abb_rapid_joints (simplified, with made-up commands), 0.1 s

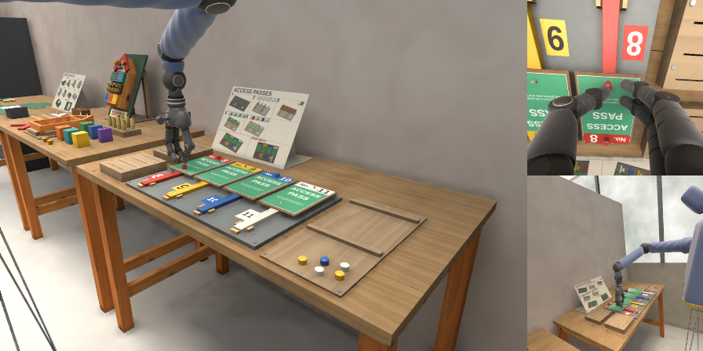R joints 92 17 -110 98 -71 -1 76, 724 22 62, 0 0 -100, -8 100 0, 15, tips 0 -19 177, 15 18 178, -15 18 178. Torso joints 790. Base. Camera 111 -1090 444, 63 70 -35, 74 -67 -1
MoveAbsJ [91.6,17.0,-110.0,97.6,-70.6,-1.3,75.6], v10, fine, tool0;
g_MoveTo 14.7;
Set_thumb [0.0,-19.2,176.5];
Set_index [15.2,17.7,178.4];
Set_middle [-15.2,18.3,178.2];
Set_torso [790.2];
Set_base [0.0,0.0,0.0];

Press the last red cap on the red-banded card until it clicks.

MoveAbsJ [91.2,16.3,-109.9,97.0,-70.5,-1.4,75.7], v80, fine, tool0;
g_MoveTo 15.0;
Set_thumb [0.0,-19.0,176.5];
Set_middle [-15.2,17.7,178.0];
